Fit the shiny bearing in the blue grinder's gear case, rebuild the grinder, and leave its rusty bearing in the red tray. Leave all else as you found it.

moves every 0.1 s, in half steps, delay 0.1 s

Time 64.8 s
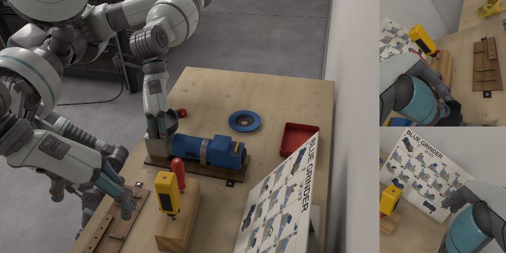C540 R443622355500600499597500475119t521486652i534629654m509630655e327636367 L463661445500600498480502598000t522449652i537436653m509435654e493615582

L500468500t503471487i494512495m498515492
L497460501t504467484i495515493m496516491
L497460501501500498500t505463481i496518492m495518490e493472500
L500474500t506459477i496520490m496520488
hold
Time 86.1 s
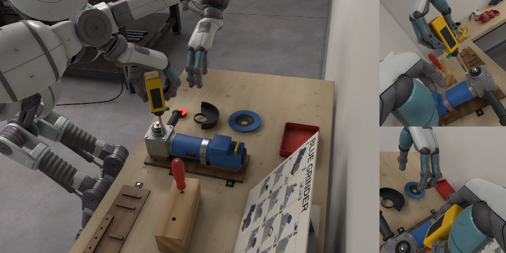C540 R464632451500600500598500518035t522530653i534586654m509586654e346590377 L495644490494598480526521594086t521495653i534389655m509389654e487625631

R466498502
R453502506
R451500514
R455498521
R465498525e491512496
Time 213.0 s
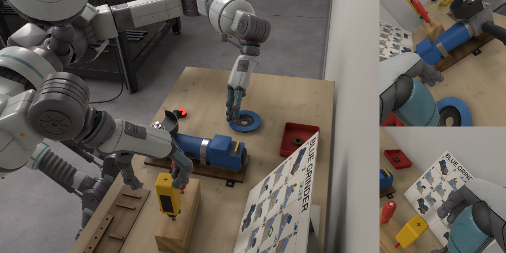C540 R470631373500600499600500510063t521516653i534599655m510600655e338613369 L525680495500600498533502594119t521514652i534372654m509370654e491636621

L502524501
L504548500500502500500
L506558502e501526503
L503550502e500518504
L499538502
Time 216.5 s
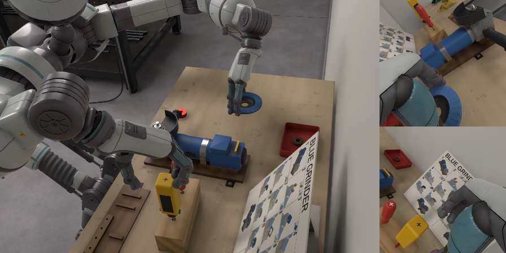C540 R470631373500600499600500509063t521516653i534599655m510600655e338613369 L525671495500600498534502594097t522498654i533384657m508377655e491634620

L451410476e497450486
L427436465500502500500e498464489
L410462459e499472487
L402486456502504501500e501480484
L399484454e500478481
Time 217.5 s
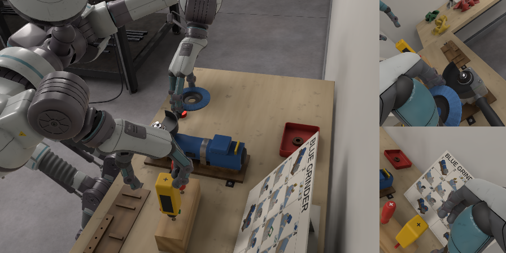C540 R470631373500600499600500509063t521516653i534599655m510600655e338614369 L480651474500600499537501593097t522498654i533384657m508377655e491615609

L400494455t498472500m501518500e498468456
L410498459500502500500e499476457
L426506467500504500500e500484460
L456522479e502498475
L484534492
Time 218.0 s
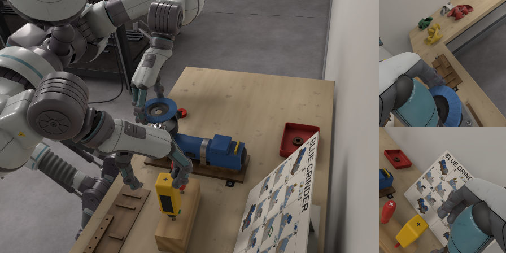C540 R470631373500600499600500509063t521516653i534599655m510600655e338613369 L456651463500600499540501592097t520498654i533384657m509377655e491608597

L500524500
hold
hold
hold
L498514499t501472500
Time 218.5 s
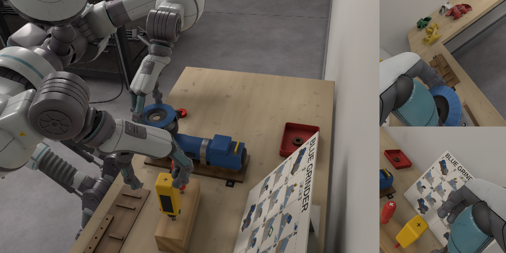C540 R470631373500600499600500510063t521516653i534599655m510600655e338613369 L455655463499600499540501592097t520498654i533384657m509377655e491610596

L500528500499500502500
L500534500
L499530502e502508501
L499524502
L500518500
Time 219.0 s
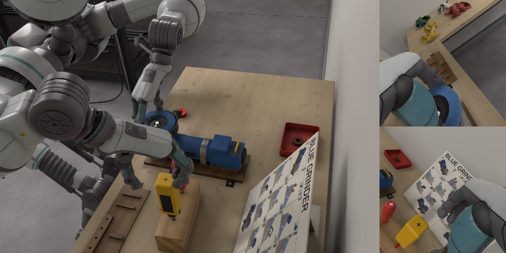C540 R470631373500600499600500510063t521516653i534599655m510600655e338613369 L455662463498600499540502592097t521498654i533384657m509377655e492613596

hold
hold
L501504498
hold
Lt500480500i499502500m501514500
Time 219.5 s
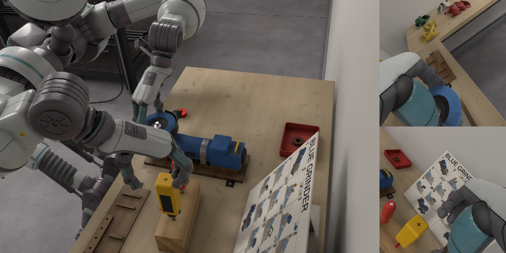C540 R470631373500600499600500510063t521516653i534599655m510600655e338613369 L455664463498600498540502592096t522497654i533384658m509377655e493614596

Lt500493500i500501500m500505500
Lt500501500i500499500m500499500
hold
Li500498499m500499500
Lt500500501m500499500
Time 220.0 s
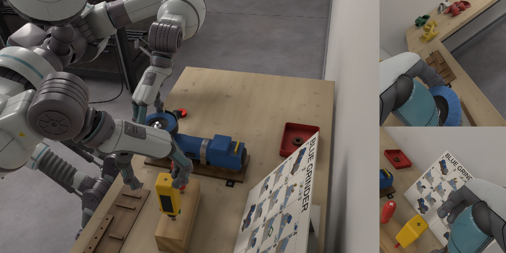C540 R470631373500600499600500509063t521516653i534599655m510600655e338613369 L455664462498600498540502592100t522500654i534384657m509376655e493614596

Lm500498500
Li500497499
L500496500i500496499m500500501
L502478501i500495499m500501500
L502458504500496500500i500494499
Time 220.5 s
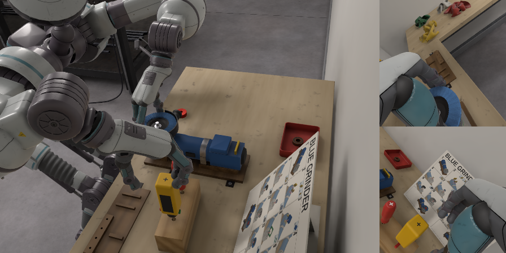C540 R470631373500600499600500509063t521516653i534599655m510600655e338613369 L455664463498600498540502592101t522501655i534386658m509375655e493614596

L506458516500480500500t500499500i500495499e484454528
L512470534500460500500t500505498i500490497
L516484549501442498500t500501499i500496498m500503500
L520494561501432498500t500498499i500501498m500507500
L521502563500428500500t500492500i500505499m500510500e471464572
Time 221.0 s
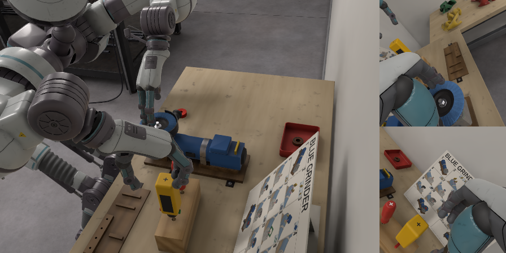C540 R470631373500600499600500510063t521516653i534599655m510600655e338614369 L458656471499600499507501600104t521503654i533380656m509377655e487602606

L520502561500426500500t500490500i500504498m500511500e489504555
L523504560501426498500t500490500i500505499m500511500e497518538
L524504558501426498500t500490500i500507500m500511500e495508526
L522504559503426499500t500491500i500510500m500511500e499506513
L520500561504426498500t500491500i500511500m500511500e499498502
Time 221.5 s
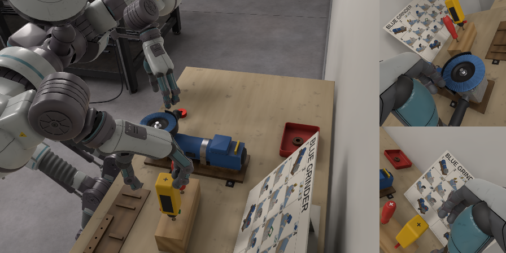C540 R470631373500600499600500510063t521516653i534599655m510600655e338614369 L464656487500600497441502581077t522489654i533388655m509394655e483599621

L522504559504426498500t500492500i500510500m500511500e498490492
L521506556504426498500t500492500i500509500m500506500e507502481
L519512552506426499500t500493500i500510500m500506500e511500469
L517516547506428499500t500498500i500505500e505482463
L515522540506432499500t500498500i500505500e500470460
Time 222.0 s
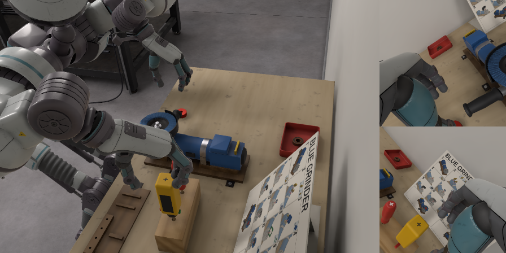C540 R470631373500600499600500509063t521516653i534599655m510600655e338614369 L470658503501600498403501525051t522477654i533404655m509407655e483600620

L512532536506442499500t500499499m500502499e497468465
L512560534504464500500t500489498i500507499m500506498e504498483
L510580528t500500499i500501500m500501500e515534503
L507584519t500501501i501501500m500499501e518546497
L502568508t500505501e515536491
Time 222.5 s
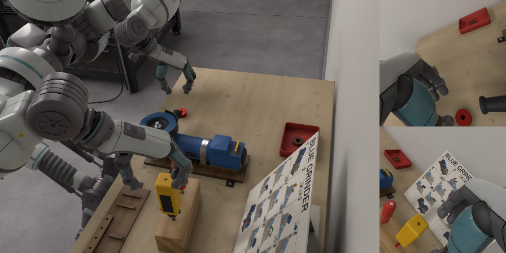C540 R470631373500600499600500509063t521516653i534599655m510600655e338614369 L473673512501600499401501490041t522472652i533409655m509411654e484599615

L497538501m500498500e510520492
L497512498e503506495
hold
hold
hold
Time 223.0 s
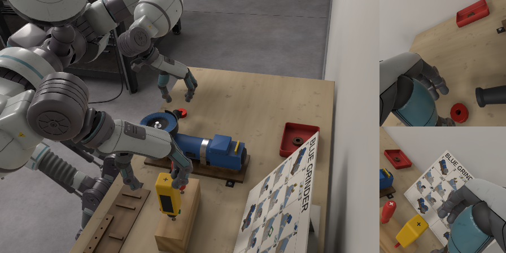C540 R470631373500600499600500509063t521516653i534599655m510600655e338614369 L473680512501600500400501490046t522476653i534409655m509408654e487604614

hold
hold
L502524494
L501546487
L503554488
L503548492e510524480
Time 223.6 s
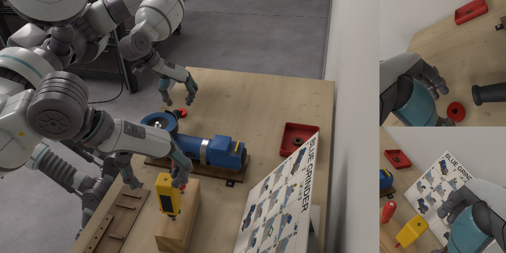C540 R470630373500600499600500509063t521516653i534599655m510600655e338614369 L473685511501600500400501490047t522476653i534409655m509408654e488607612

L499540497e507518485
L498528499e505514492
L499516502
hold
hold
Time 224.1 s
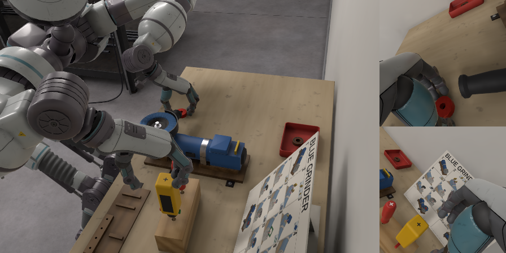C540 R470631373500600499600500510063t521516653i534599655m510600655e338613369 L473694510501600500400501490047t522476653i534409655m509408654e490612609

Lt500497500i500503500m500502500
Lt500494500i500506500m500505500
hold
Lt500495500i500506500m500505500
Lt500496500i500506500m500505500
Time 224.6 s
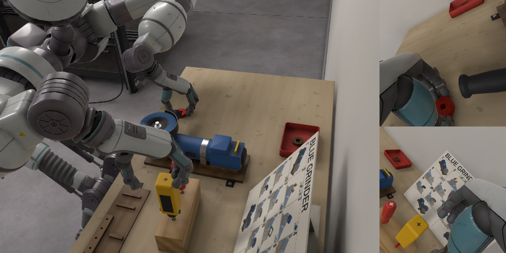C540 R470631373500600499600500509063t521516653i534599655m510600655e338614369 L474694510501600500400501490037t522471653i534414655m509413655e490612609

Lt500501500i499506500m500505500
Lt500492498i499504499m500503499
Lt501482495i499506497m500506497
Lt502474493i499509497m500508496
L500492500m500509496
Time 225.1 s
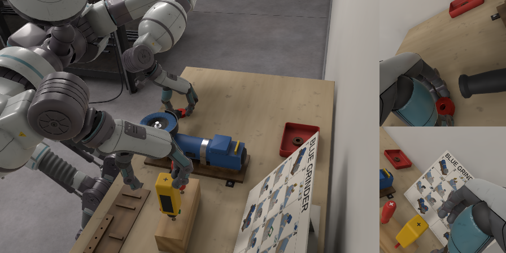C540 R470631373500600499600500509063t521516653i534599655m510600655e338614369 L474694510501600500400501490032t522469653i534417654m509415654e490612609

L500484500i498511497m500511496
L500476500i498512497
L500470500
L500464500
L500462500e490474505
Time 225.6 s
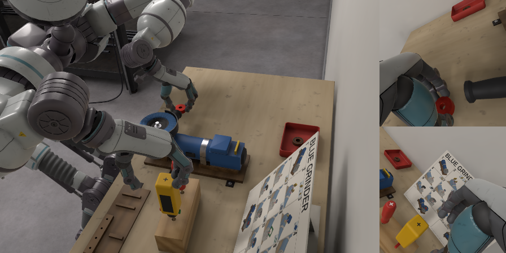C540 R470631373500600499600500510063t521516653i534599655m510600655e338614369 L474688510501600500400501490031t522468653i534417654m509415654e489610610

L498476499
L498492499
hold
hold
L500474500
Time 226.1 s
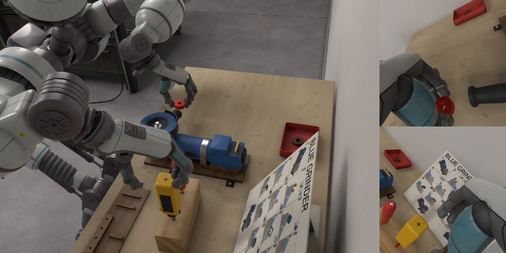C540 R470631373500600499600500509063t521516653i534599655m510600655e338614369 L473684510501600500400501490031t522468653i534417654m509415654e488606611

L501444498
L499416497e478450512
L498402492500498500500e475442505
L494400472500490500500e480440475
L487412449501480498500e485438431
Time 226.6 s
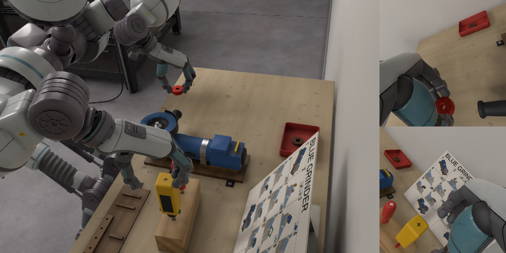C540 R470631373500600499600500510063t521516653i534599655m510600655e338614369 L473665509501600500401501489031t522468653i534417654m509415654e484597613

L480436420501462498500e490442379
L476462401503448499500e487452342
L472480392503444499500e482466332
L472488392501446498500e459454338
L471492393501446498500e442448349
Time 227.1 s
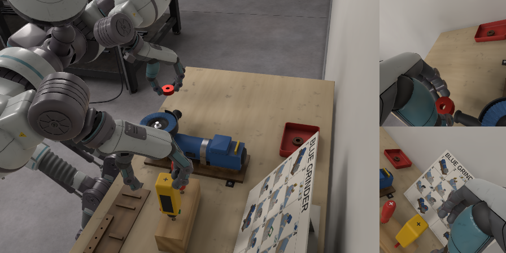C540 R470631373500600499600500509063t521516653i534599655m510600655e338614369 L467652485501600501413501450031t522468653i534417654m509415654e480583581

L472490396501448498500e445468360
L475498406499454497500e464504379
L480508423498460499500
L490524456500476500500
L498532484
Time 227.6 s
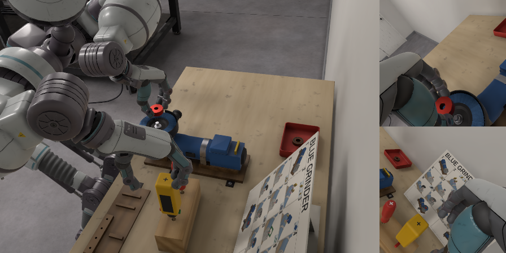C540 R470631373500600499600500509063t521516653i534599655m510600655e338614369 L460652460501600502443502418031t522468653i534417654m509415654e469579545

L500524500
hold
hold
hold
L497510498497500501500
